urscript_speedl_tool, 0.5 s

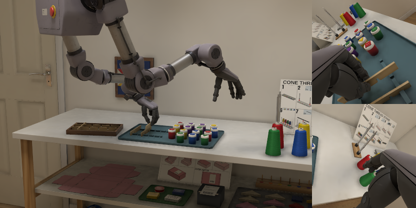R 294 347 1834, 0 100 0, 82 0 57, 96, tips 15 -12 123, 26 105 124, 5 106 125, -16 106 122, -40 102 103. L -28 549 2193, 8 100 -3, -94 8 33, 0, tips 14 -41 123, 21 -53 125, 5 -53 125, -11 -40 60, -27 -38 55. Base. Camera 610, 0 20 98, 100 0 0

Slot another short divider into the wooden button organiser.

speedl(in_tool([0.000, 0.000, 0.000, 0.00, 0.00, 0.00]), a=5) # right
rq_move(0) # right
set_thumb([0.000, 0.000, 0.000]) # right
set_index([0.000, 0.000, 0.000]) # right
set_middle([0.000, 0.000, 0.000]) # right
set_ring([0.000, 0.000, 0.000]) # right
set_little([0.000, 0.000, 0.000]) # right
speedl(in_tool([0.023, 0.192, -0.036, 0.00, -0.01, -0.08]), a=5) # left
rq_move(255) # left
set_thumb([0.000, 0.000, 0.000]) # left
set_index([0.000, 0.000, 0.000]) # left
set_middle([0.000, 0.000, 0.000]) # left
set_ring([0.000, -0.001, -0.002]) # left
set_little([0.000, -0.003, -0.006]) # left
set_base([0.000, 0.000, 0.000])
